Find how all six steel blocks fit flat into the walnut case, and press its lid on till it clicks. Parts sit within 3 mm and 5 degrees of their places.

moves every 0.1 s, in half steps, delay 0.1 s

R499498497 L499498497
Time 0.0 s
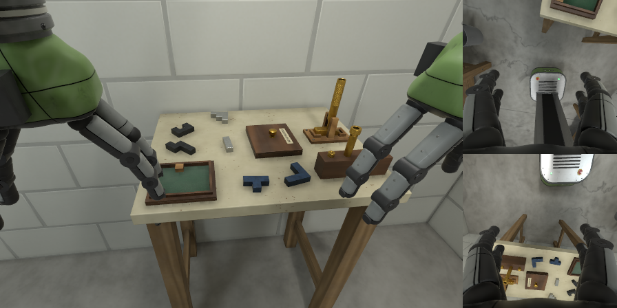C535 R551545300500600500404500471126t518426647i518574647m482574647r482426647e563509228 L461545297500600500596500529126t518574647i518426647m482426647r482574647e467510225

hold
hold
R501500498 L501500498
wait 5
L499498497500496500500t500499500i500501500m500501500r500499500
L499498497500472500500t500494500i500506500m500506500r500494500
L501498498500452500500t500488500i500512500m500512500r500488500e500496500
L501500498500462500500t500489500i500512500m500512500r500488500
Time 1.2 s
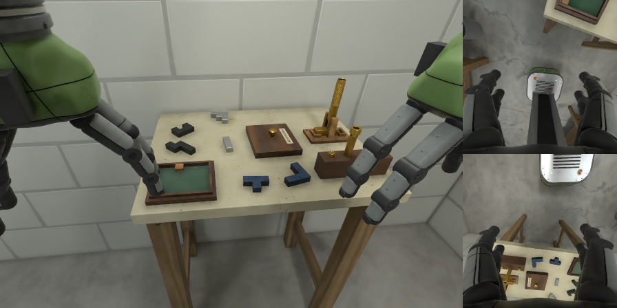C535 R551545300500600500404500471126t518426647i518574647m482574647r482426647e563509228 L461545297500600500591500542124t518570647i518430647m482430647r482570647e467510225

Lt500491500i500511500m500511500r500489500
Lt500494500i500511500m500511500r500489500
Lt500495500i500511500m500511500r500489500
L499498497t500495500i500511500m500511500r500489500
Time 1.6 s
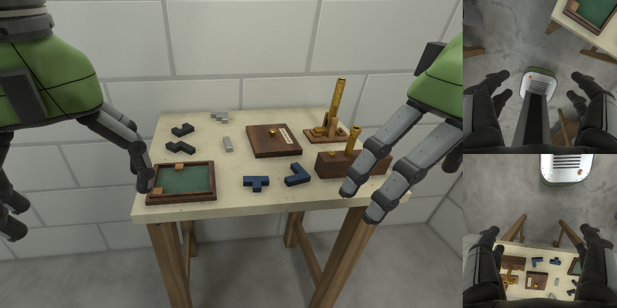C535 R551545300500600500404500471126t518426647i518574647m482574647r482426647e563509228 L462545297500600500585500552097t518558647i518445647m482445647r482555647e467510225

Lt500493499i500511497m500511497r500489497
Lt500492500i500511493m500511493r500489493
Lt500491500i500512488m500512488r500488488
Lt500491498i500512487m500512487r500488487
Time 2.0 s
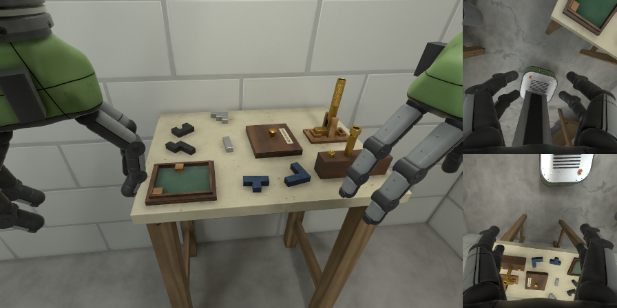C535 R551545300500600500404500471126t518426647i518574647m482574647r482426647e563509228 L461545297500600500586500552074t518549647i518460642m482460642r482540642e467510225

Lt500491493i500504493m500504493r500496493
Lt500491490i500503495m500503495r500497495 B500501499
Lt500490488i500502498m500502498r500498498 B502504494
Lt500490495i500504498m500504498r500496498 B506510486
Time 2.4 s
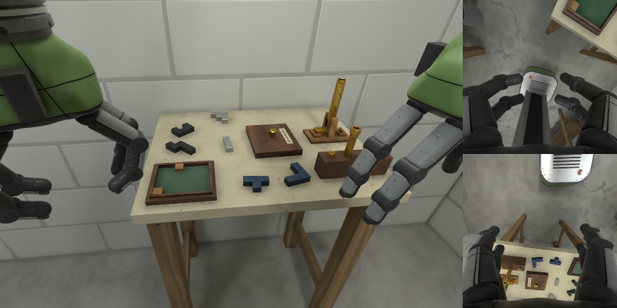C535 R551545300500600500404500472126t518426647i518574647m482574647r482426647e563509228 L462545297500600500586500551051t518535637i518469631m482469631r482531631e467510225

Lt500491501i500513495m500513495r500487495 B511517476
Lt500503502i500501500m500501500r500499500 B515523466
Lt500501495 B520529457
Lt500501494i500494502m500494502r500506502 B524535449
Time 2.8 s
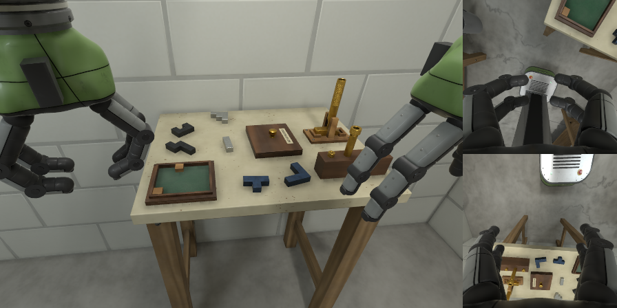C535 R551545300500600500402500479126t518426647i518574647m482574647r482426647e558509228 L462545304500600500590500544040t518531637i518475629m482475629r482525629e462510231

Lt500498495 B527541442
B530544435
B533547429
B535550424
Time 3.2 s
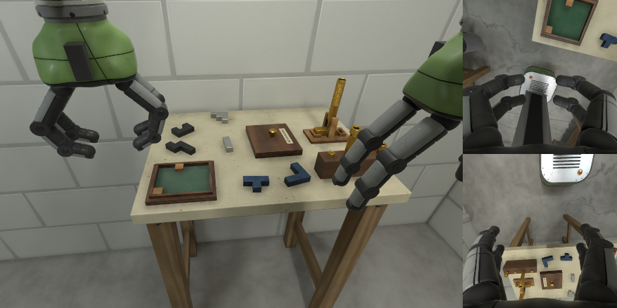C535 R550545300500600500400500497126t518426647i518574647m482574647r482426647e545509228 L463545320500600500596500528044t518530630i518470631m482470631r482530631e451510247

B537553421
B538554419
B539555418
B539555419
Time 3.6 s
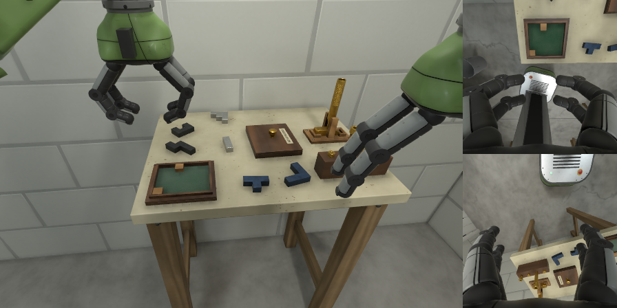C535 R550545300500600500402500521126t518426647i518574647m482574647r482426647e528509231 L470545341500600500600500504044t518530630i518470631m482470631r482530631e441510272

B538554421
B536551423
B534549426
B532546431
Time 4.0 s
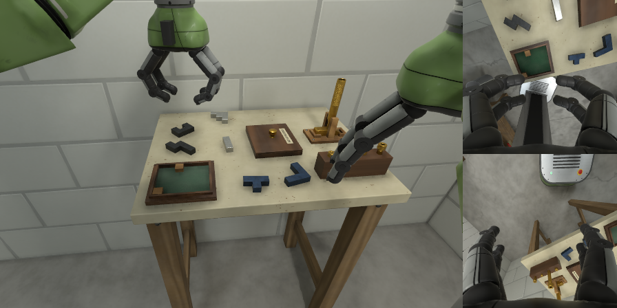C535 R549545301500600500410500543126t518426647i518574647m482574647r482426647e512509239 L481545359500600500598500481044t518530630i518470631m482470631r482530631e437510299

B529542438
B526537445
B521532453
B517527461
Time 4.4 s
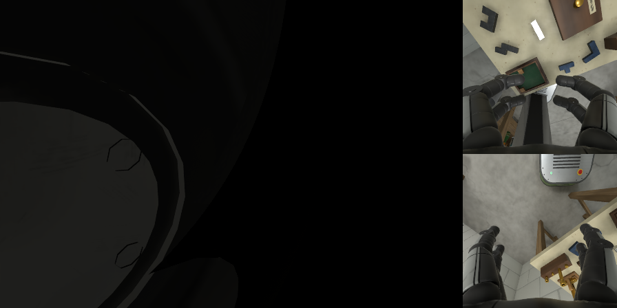C535 R549545302500600500419500559126t518426647i518574647m482574647r482426647e501509248 L492545371500600500593500463044t518530630i518470631m482470631r482530631e439510321

B513521470
B509514480
B504507490
hold
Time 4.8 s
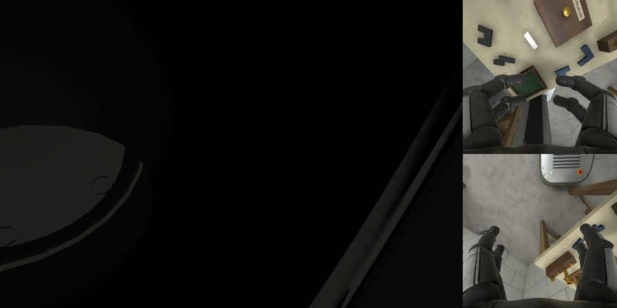C535 R549545302500600500424500565126t518426647i518574647m482574647r482426647e496509252 L498545376500600500590500456044t518530630i518470631m482470631r482530631e441510331

hold
hold
hold
hold
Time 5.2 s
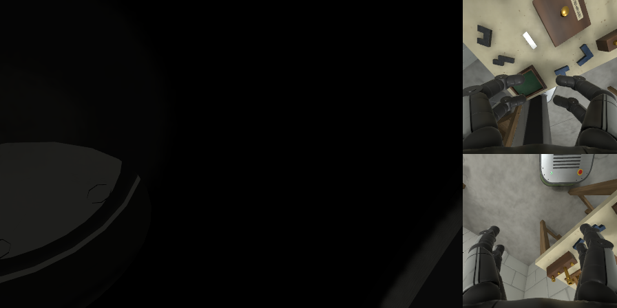C535 R549545301500600500424500565126t518426647i518574647m482574647r482426647e495509253 L498545375500600500590500456044t518530630i518470631m482470631r482530631e441510332

hold
R497504501 L497504501
R497514498e500516500 L498514496e500516500
R498530496e500532500 L498530496e500532500
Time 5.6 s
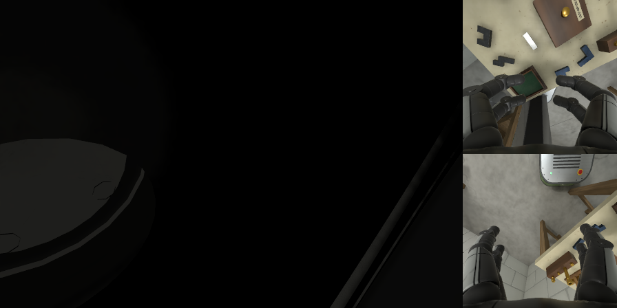C535 R549546302500600500424500565126t518426647i518574647m482574647r482426647e496509253 L498546376500600500590500456044t518530630i518470631m482470631r482530631e441510332

R499546497e502544501 L499544497e500544500
R500550500e502550501 L500550500e502550501
R500548500e502548501 L500548500e502548501
R498544499e500544500 L498544499e500544500
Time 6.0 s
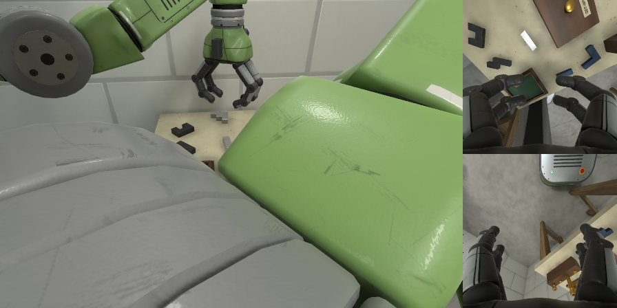C535 R549556302500600500424500565126t518426647i518574647m482574647r482426647e495518253 L498556375500600500590500456044t518530630i518470631m482470631r482530631e441519332

R497540498e500542500 L497540498e500542500
R497540498e502542501 L497540498e500544500
R498540499e502544501 L498542499e502544501
R500536500e502538501 L500536500e502538501
